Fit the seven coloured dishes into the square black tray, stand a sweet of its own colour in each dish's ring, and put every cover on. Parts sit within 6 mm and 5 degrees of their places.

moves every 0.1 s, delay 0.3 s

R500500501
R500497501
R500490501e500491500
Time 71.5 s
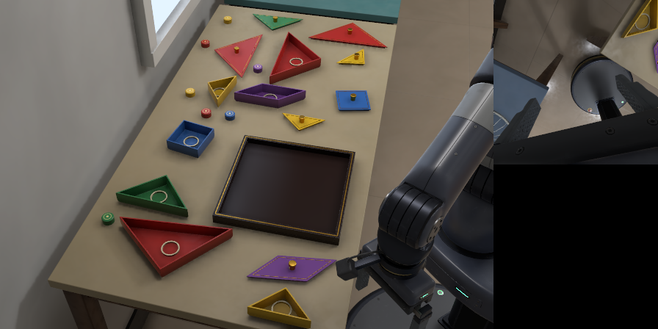C543 R553710383500600500447500585110e604618442

R500482501e500482500
R500476501e500478500
R500474501e501478501
R500475500e501479501
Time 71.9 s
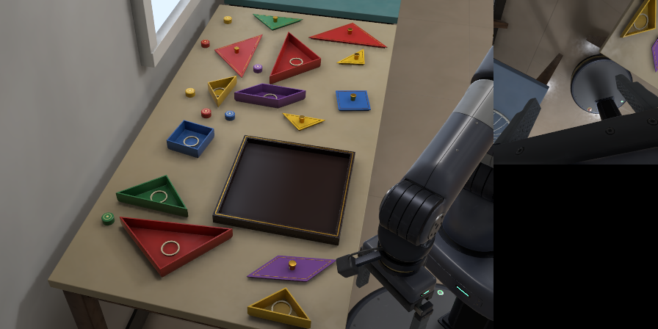C543 R553707383500600500447500585110e604617442

R500479501e500480500
R500481501e500480500
R500482501e499480499
R500487501e498482498
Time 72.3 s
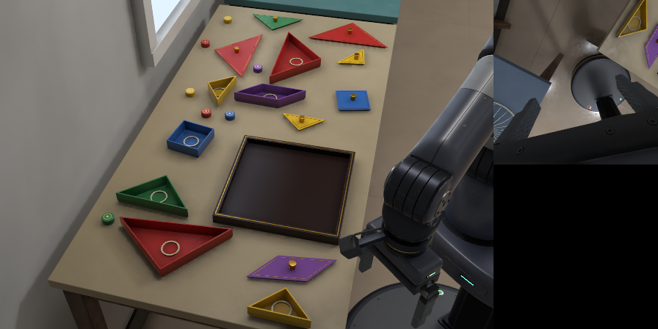C543 R553696382500600500447500585110e604607442

hold
hold
hold
hold
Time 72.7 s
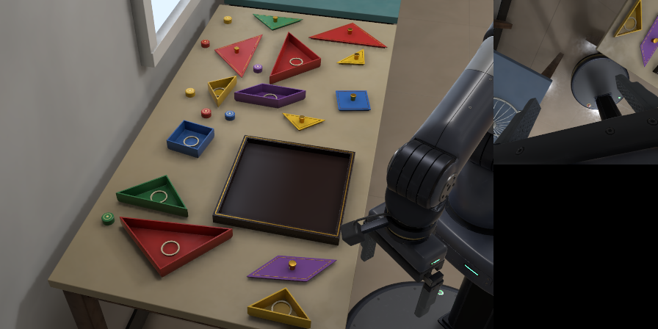C543 R553690383500600500447500585110e604599442

hold
B500500498
B501499492
B503498482
B505497471
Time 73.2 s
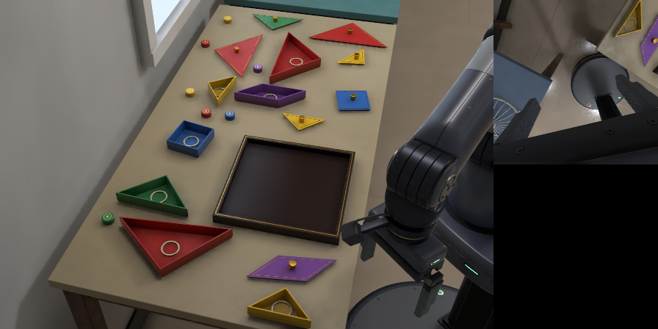C543 R553690383500600500447500585110e603598442

B507496460
B508495450
B509494442
B510493435
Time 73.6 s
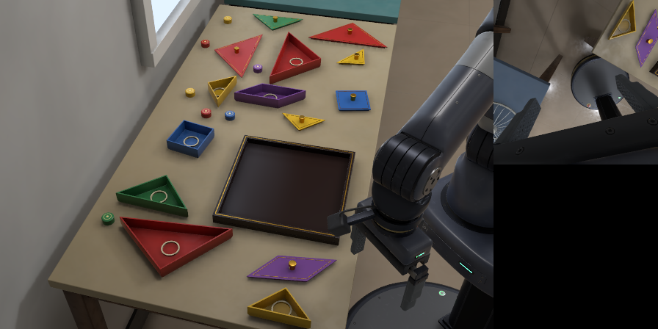C543 R547690387500600500452500588110e601598443

B511492429
B512492424
B512492421
B512492420
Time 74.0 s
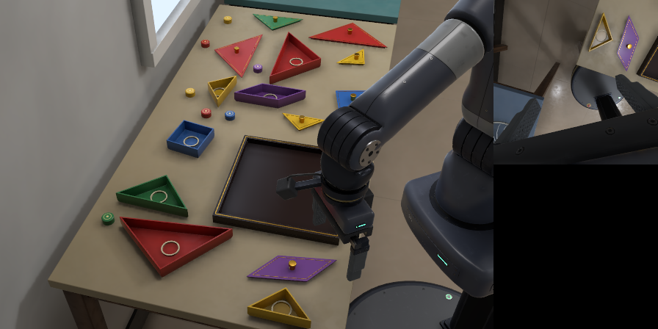C543 R530690402500600500467500594110e593598449

B512492422
B512492424
B511492426
B510492432
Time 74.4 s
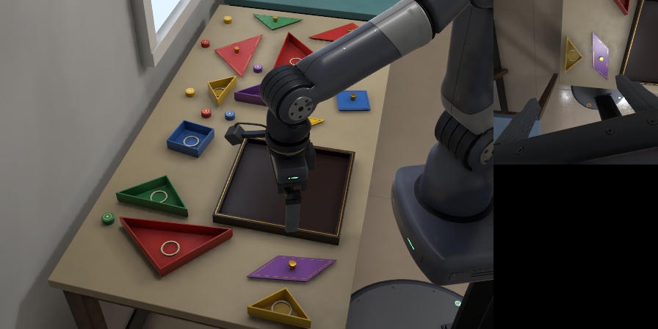C543 R511690429500600500490500600110e583598460

B510493439
B509495446
B507496454
B505496464
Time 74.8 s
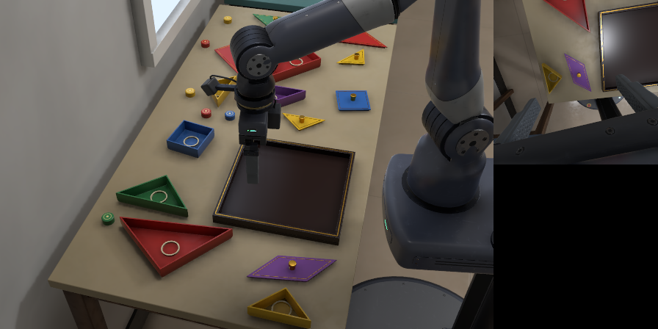C543 R500690457500600500512500599110e576598471

B504497475
B502499486
hold
hold
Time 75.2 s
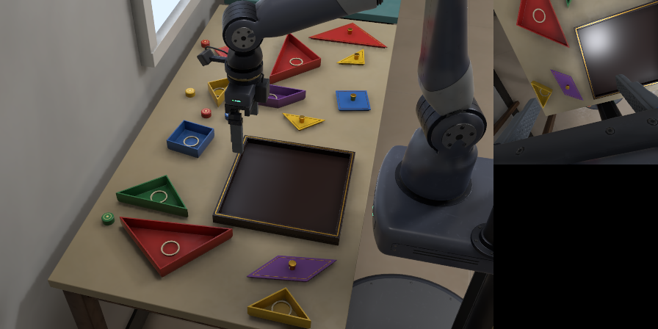C543 R495690476500600500526500597110e574598479

hold
hold
R489516501500499500460
R477533501500498500460
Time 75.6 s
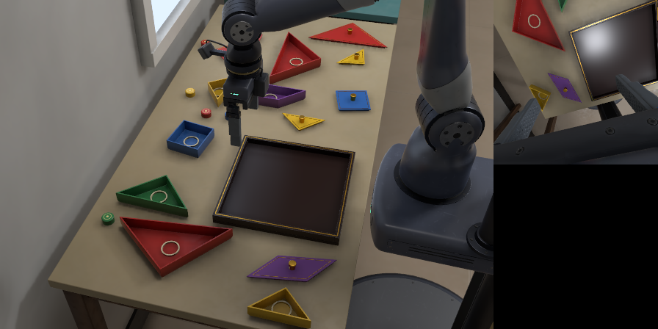C543 R495690479500600500529500596110e573598480

R470543501500497500460
R469544501500497500460
R468545502500497501460
R468546502500497501460
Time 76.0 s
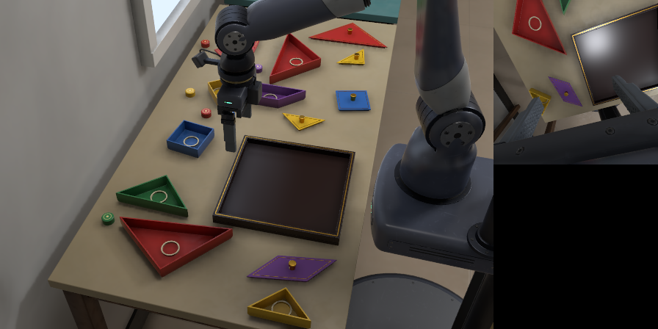C543 R490697479500600500527500596096e566601480

R469545501500498501460
R469545501500498501464
R469545501500497501500
R470546501500497501500
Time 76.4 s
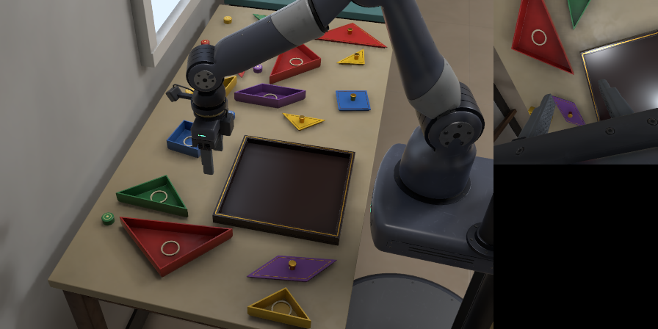C543 R476717479500600500523500597060e546611480

R472546501500497501500
R475545501
R481540501500499501500
R489533501500499501500
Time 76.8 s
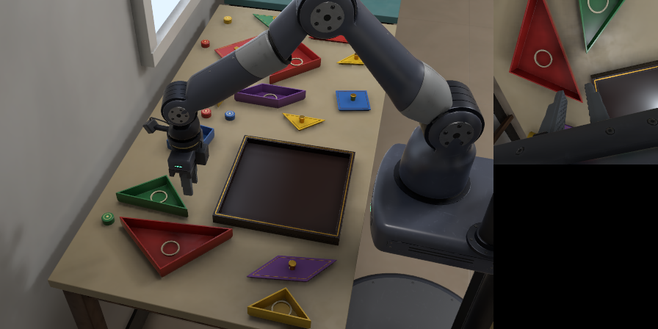C543 R463737479500600500519500598024e529626480

R496519501
hold
hold
hold
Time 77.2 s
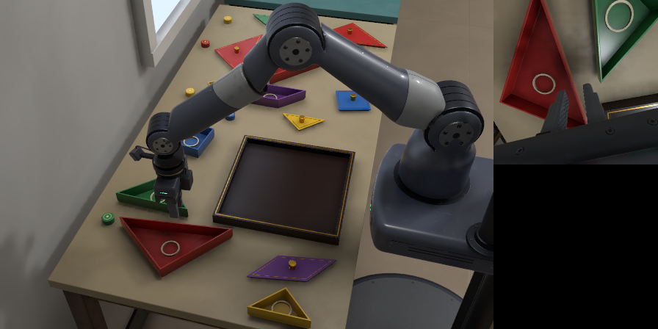C543 R454755479500600500517500599024e518641480

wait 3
R502498501
hold
hold
R501499500
hold
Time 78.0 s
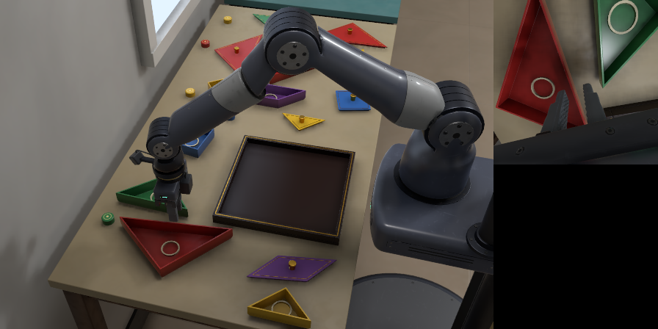C543 R454757479499600500516500599024e518642480

R500503498
R498511496500499500500
R497516496
R499516498
R501512500
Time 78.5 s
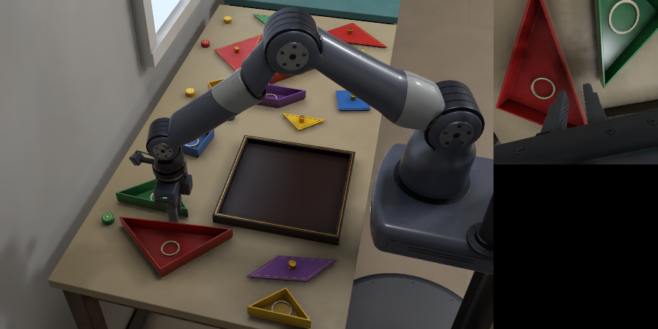C543 R453758479499600500516500599024e518642480

R501507500
R501504500
hold
hold
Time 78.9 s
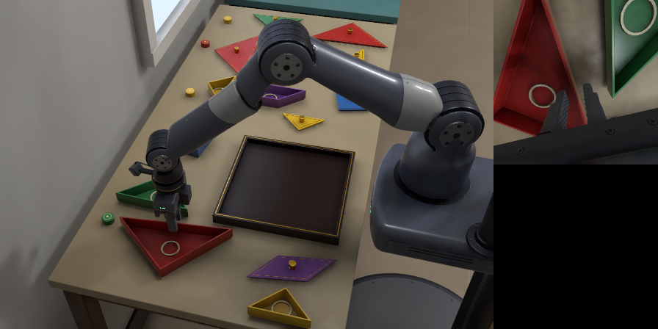C543 R453765478500600500516500599024e515647479

R501499501500500500476
hold
hold
hold
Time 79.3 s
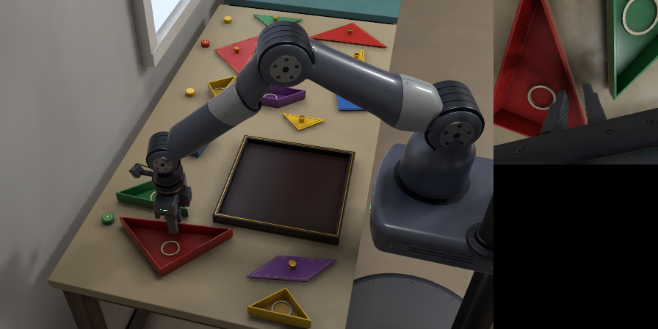C543 R453766478500600500516500599024e515648479

hold
hold
hold
hold
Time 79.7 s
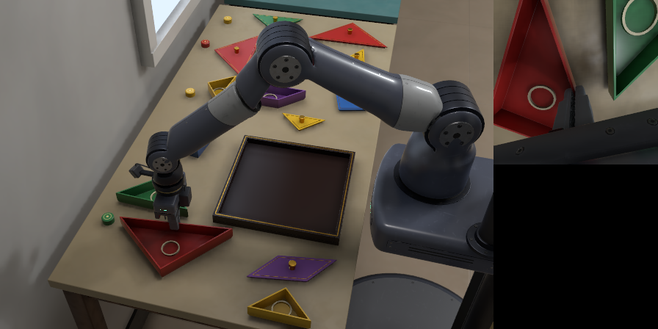C543 R453766478500600500516500599003e514648479

R501487500
R502474501500499500500
R507466507500493500500
R513465516500486500500
R520472524500478500500
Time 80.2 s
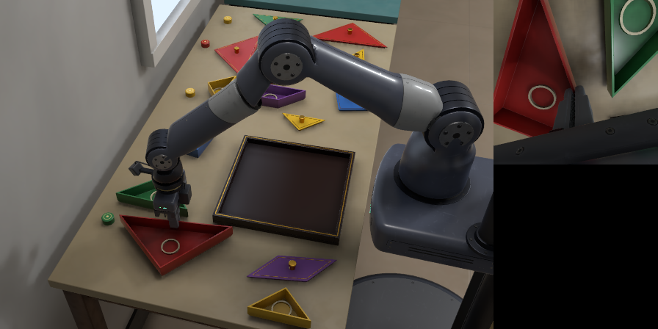C543 R453762478500600500515500599003e515647479

R525482529499471499500
R528491533499468499500
R529496534500467499500
R530498533500467499500
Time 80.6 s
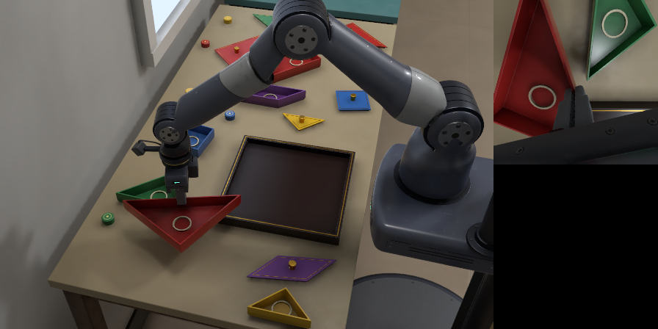C543 R459750486500600500489500599003e522636483

R529498533499467500500
R529499534499467500500
R529500534500467499500
R527500531500468499500
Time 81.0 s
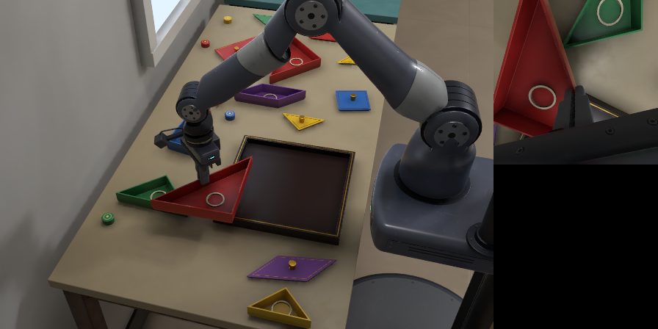C543 R471748500501600500443501582003e527629491

R526501529499470499500
R522504525499475500500
R516507518500482500500
R509505509500490499500
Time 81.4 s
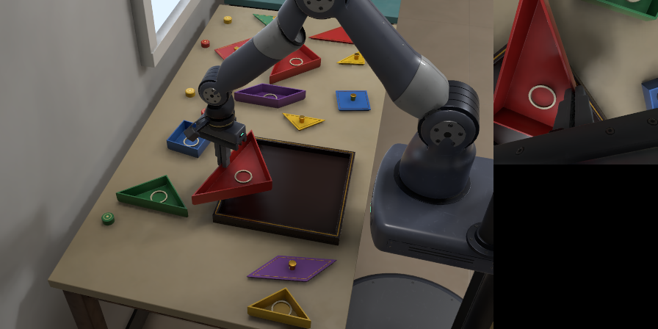C543 R482749514502600500411502546003e533625499

R503501503
hold
hold
R500503500
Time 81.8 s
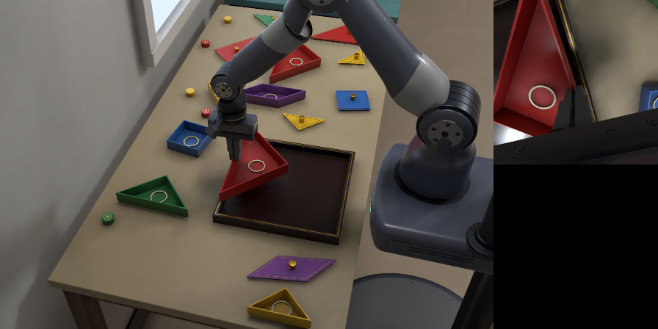C543 R488751521502600499403502525003e534625504

R500508500
R500515500
R500520500
R500518500
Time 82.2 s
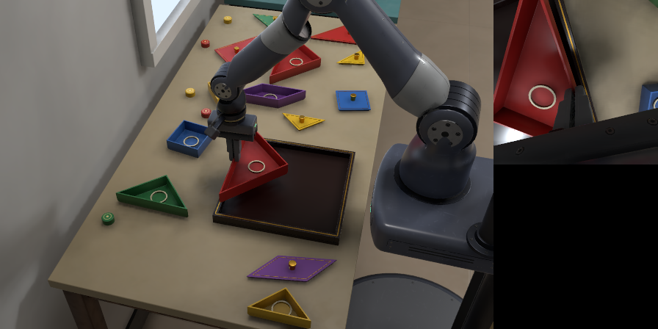C543 R487753521502600499403502525003e534625504

R502515500
R502510500
R501506500
hold
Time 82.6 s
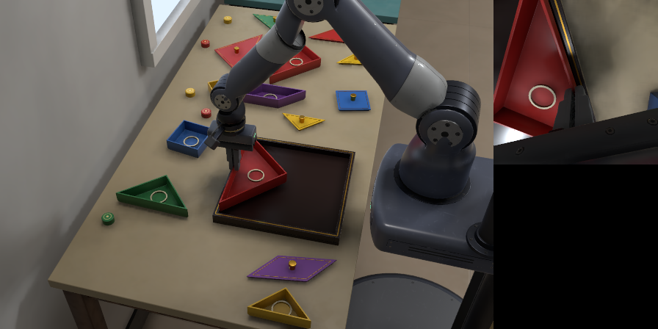C543 R487760521502600499403502525003e530630506

hold
hold
R501500500500500500512
hold
hold
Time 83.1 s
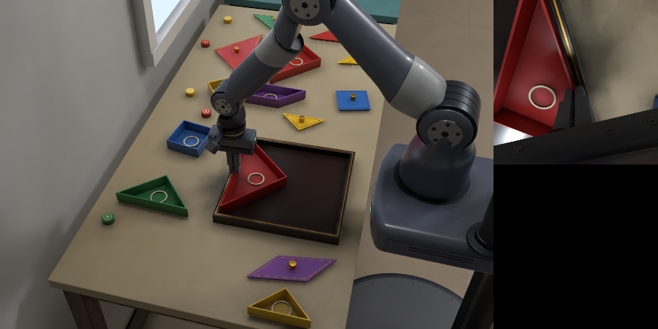C543 R487763521502600499403503525003e528633506

hold
R501494500
R501486500
R497481497500504500500
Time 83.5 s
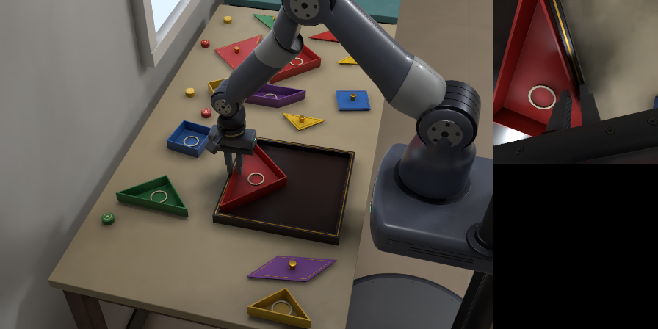C543 R487763521502600499403503525015e528633506

R489481494500512500500
R479485490500520500509
R472490487501525500500
R469495485501529500500
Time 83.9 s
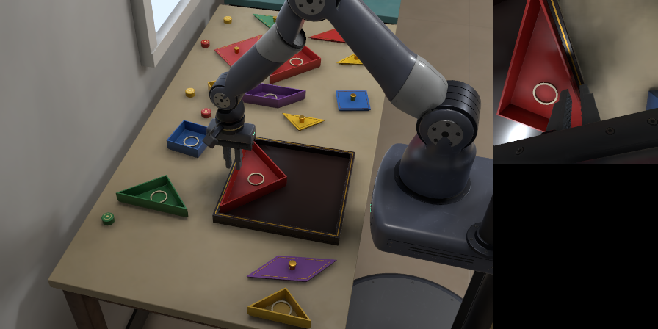C543 R486757520502600499405503530015e530630505

R467498484500531500500
R467499484500531501500
R467499484501531501500
R467499484501531501500
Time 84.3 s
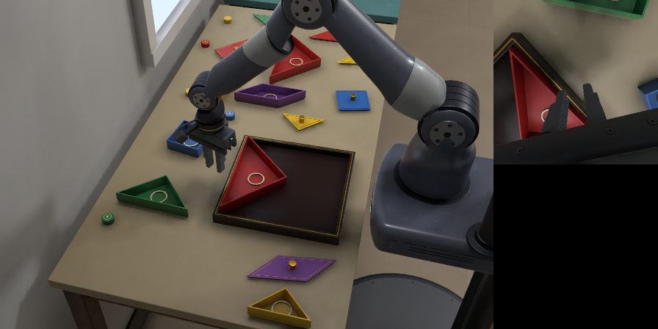C543 R473754514502600499423502564024e528631501

R467500484500532501500
R467500484500532501500
R467499484501531501500
R468500485501530501500
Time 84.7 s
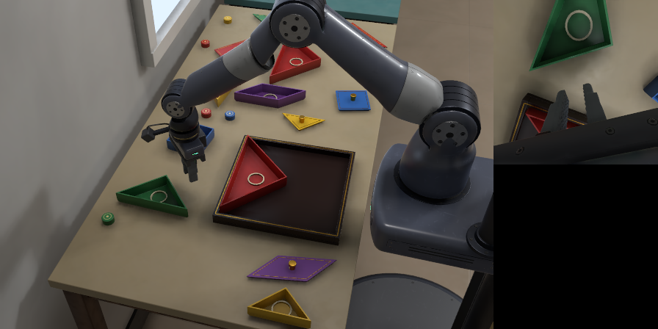C543 R459754507501600499460501592024e522638496

R471502486500529501500
R475504488500525501500
R479506490500520501500
R486506494500513501500
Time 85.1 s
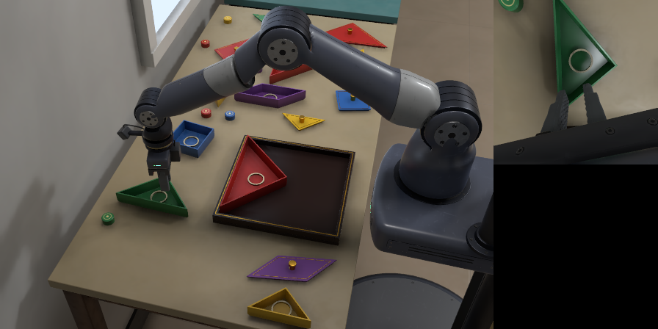C543 R444754500500600500506500600024e516648492

R495503498500506500500
hold
R501499500
hold
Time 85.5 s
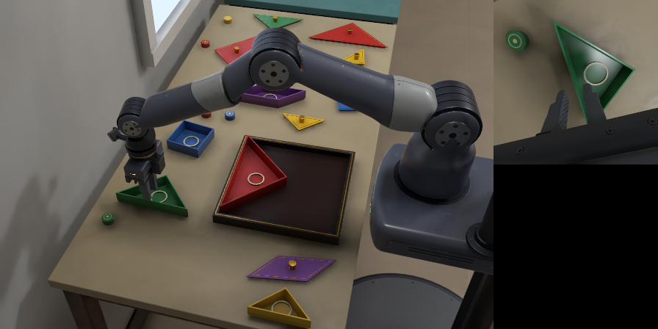C543 R436757496500600500531500595024e511657489

R501506500
R501518500500499501500
R501524501
R501519501
R501512501
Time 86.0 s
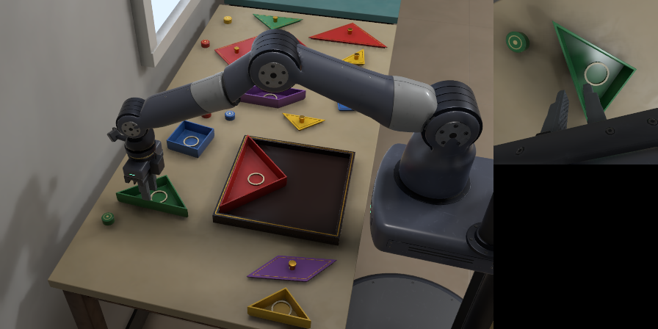C543 R436758496500600500531500595024e511659489

R501507500
R501504500
R501501500
hold
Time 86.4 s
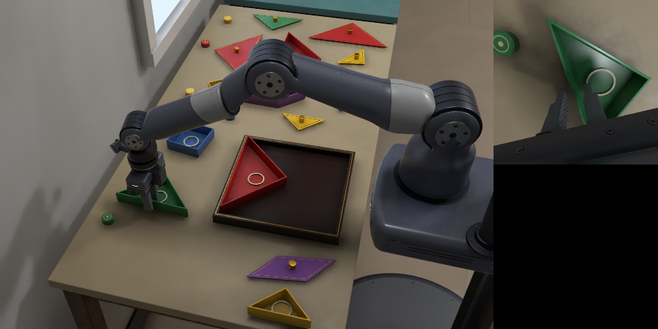C543 R436766496499600500531500595024e509664489

hold
R501499500500500500476
hold
hold
hold
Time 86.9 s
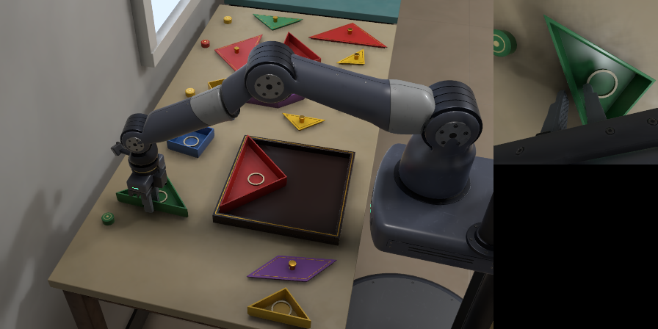C543 R436768496499600500530500595024e509665489

hold
hold
hold
hold
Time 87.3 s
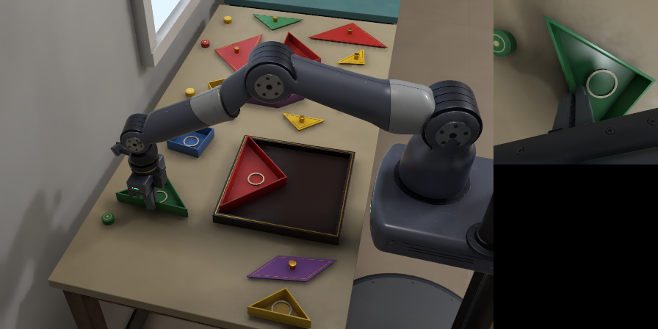C543 R437768496500600500531500595004e509665489

R501494501
R502486501
R508471503500502500500
R517461504500504500500
R530464508500506500500
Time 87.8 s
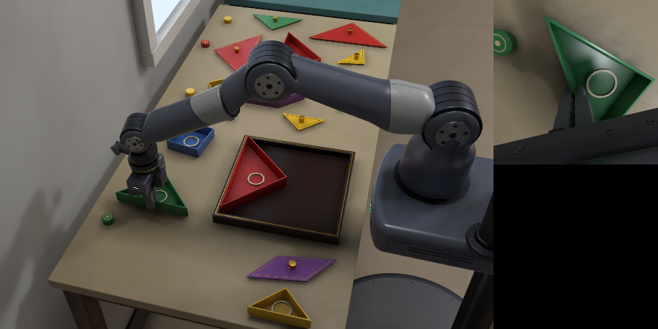C543 R437766496500600500530500595003e509664489

R542476511500507499500
R549487513500509499500
R550494513500510499500
R551498513501510499500
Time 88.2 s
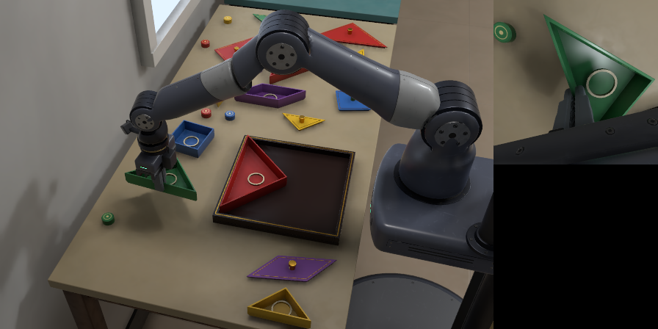C543 R446753499499600500537500593003e515649490

R551499514501510499500
R552499514500510500500
R551499513500509500500
R551499513500509499500
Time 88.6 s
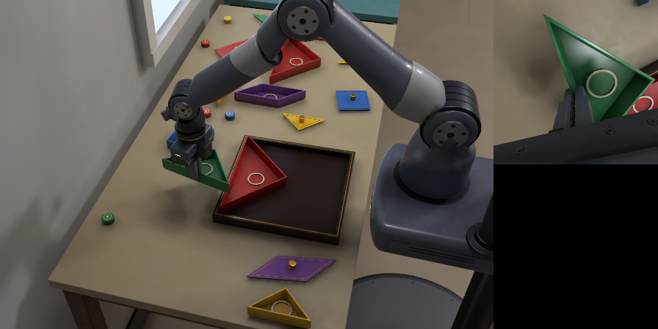C543 R467751505500600501550499587003e525633493

R551499513501510499500
R550499513501510499500
R550499513500510499500
R551499513500510499500
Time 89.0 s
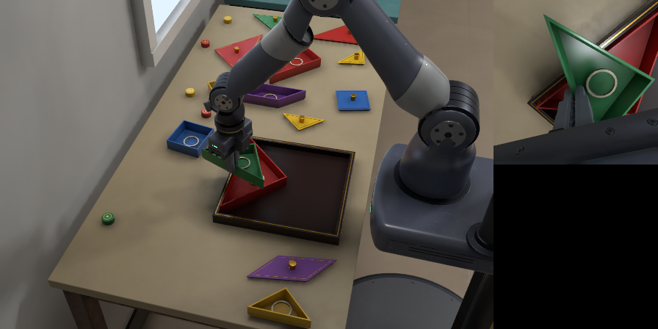C543 R489751511500600501562499578003e534623497

R551499513501510499500
R551499513501509499500
R550500513500509500500
R549501512500510500500
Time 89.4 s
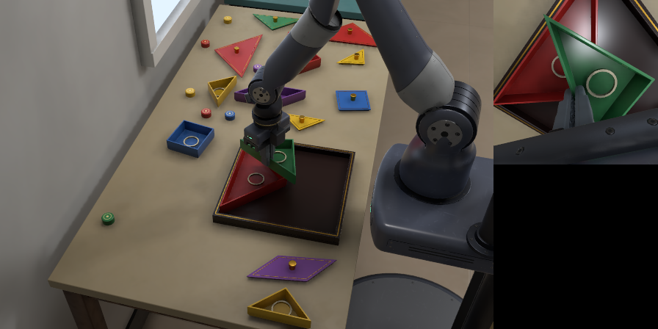C543 R510750517501600501573498568003e543616502

R548502512501510499500
R540505510501508499500
R531508508500506499500
R517506504
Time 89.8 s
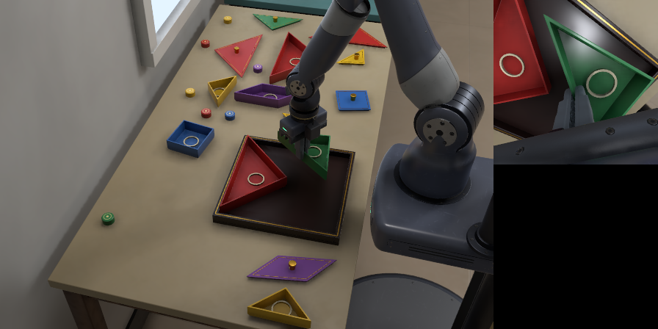C543 R532751523501600501583498556003e552612508

hold
hold
R500499500
hold
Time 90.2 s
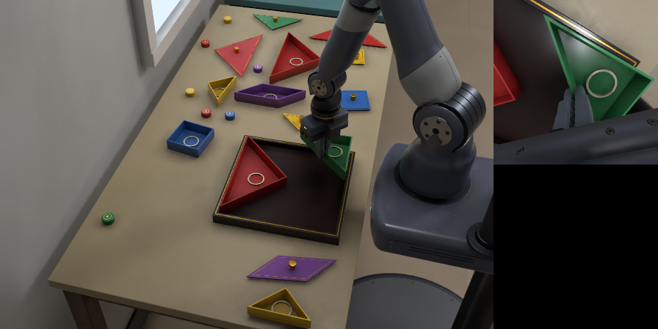C543 R543754526502600501586497550003e556612514

hold
R500500500
hold
R500500500
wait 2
R500504501
R500509501500501501500
R500515501
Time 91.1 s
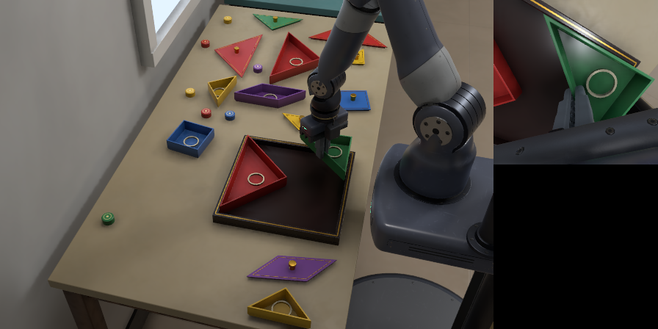C543 R542754526502600501586497551003e556612514

R500519500
R500518500
R500515500
R501510500
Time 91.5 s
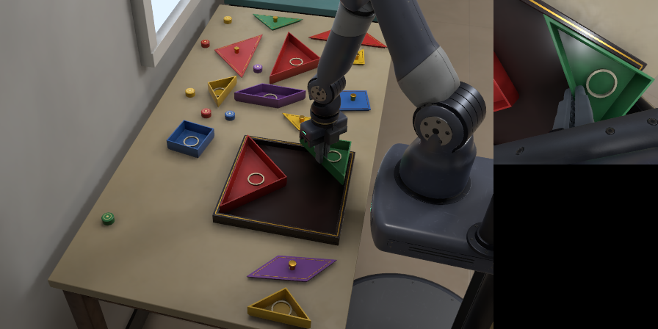C543 R542759526502600501587498550003e553616516

R501506500
R501502500
hold
hold
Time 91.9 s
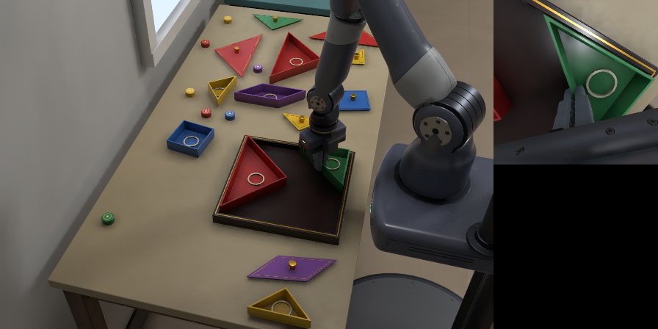C543 R542765526502600501587498550003e547622521

R501500500500500500512
hold
hold
R500500500
R500493500
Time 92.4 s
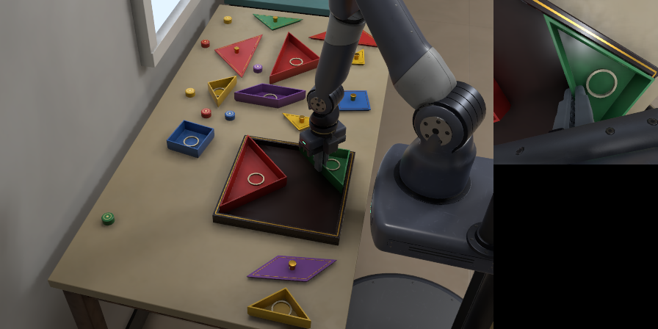C543 R542765526502600501587498550006e547622521

R500481500
R500472506500504500500
R498471517500512500500
R495478531500522500509
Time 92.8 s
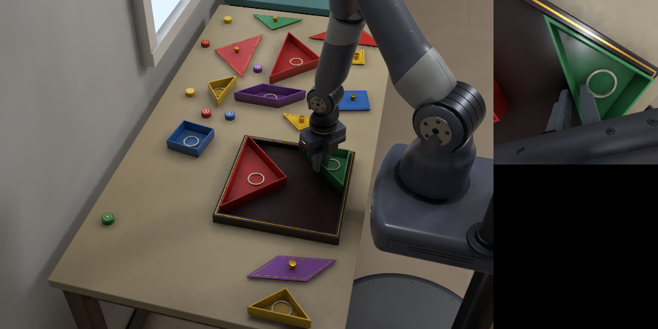C543 R542764526502600501587498550015e548621521

R492487541500529500500
R491493547500533500500
R491497549501535500500
R491499550501536500500
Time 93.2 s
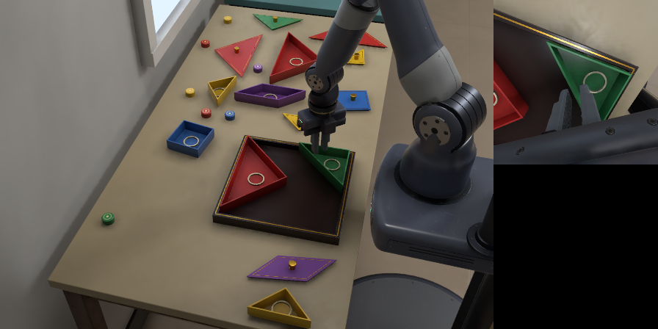C543 R541753533502600501594498534016e557613517

R490500549501535500500
R490500549501535501500
R491500549501535501500
R491501548501534501500
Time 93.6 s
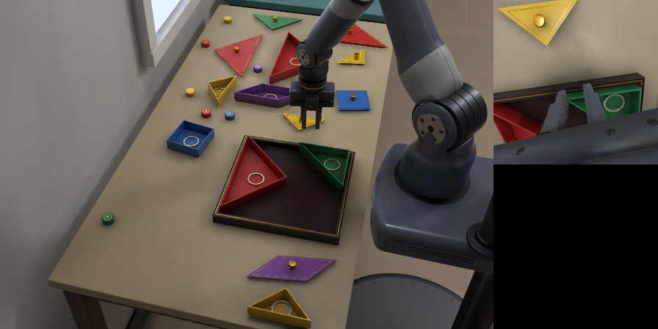C543 R536751554502600500598498483024e560617526

R491502546501533501500
R492504540501529500500
R494507531501523500500
R497507521501515501500
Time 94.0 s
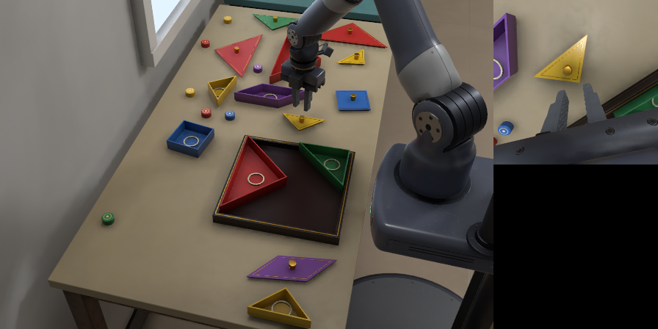C543 R532752575501600500577499436024e559624535

R499503509500506501500
R500500501
R500499499501500500500
hold
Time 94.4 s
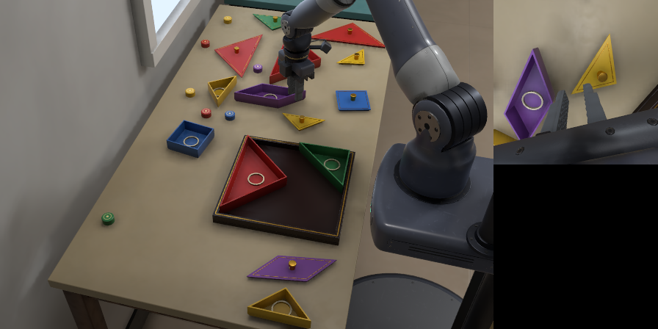C543 R529755590501600500550500413024e559632542

hold
R501500499 B500497500
B501487500
B501474500
